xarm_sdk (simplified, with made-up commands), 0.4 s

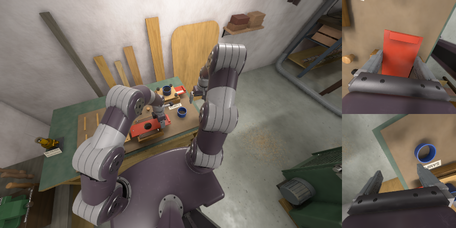R 404 -390 998, 1 0 -100, 23 97 0, 94. L 392 -105 917, -1 0 -100, -100 0 1, 84. Base. Camera 7 -28 1612, 50 -20 -84, -37 -93 0
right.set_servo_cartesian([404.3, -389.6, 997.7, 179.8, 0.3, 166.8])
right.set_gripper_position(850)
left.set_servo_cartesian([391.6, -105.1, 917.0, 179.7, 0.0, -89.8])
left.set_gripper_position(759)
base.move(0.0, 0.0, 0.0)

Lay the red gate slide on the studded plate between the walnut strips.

right.set_servo_cartesian([404.1, -389.7, 997.8, 179.9, 0.2, 166.8])
left.set_servo_cartesian([391.2, -105.8, 917.1, 179.7, 0.0, -89.8])
left.set_gripper_position(850)
base.move(-0.2, 0.0, 0.0)
